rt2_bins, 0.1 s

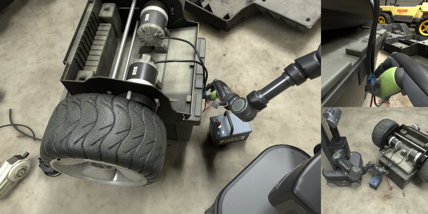R 525 -117 229, 55 35 -76, 65 -75 13, 8, tips 17 33 113, 19 64 112, 7 51 61, -12 48 55, -26 45 51. Camera 172 295 1119, 42 -23 -88, -63 -77 -10

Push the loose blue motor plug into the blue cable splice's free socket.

0 128 128 128 128 128 128 255 128 128 128 128 128 128 128 128 128 128 128 128 128 128 128
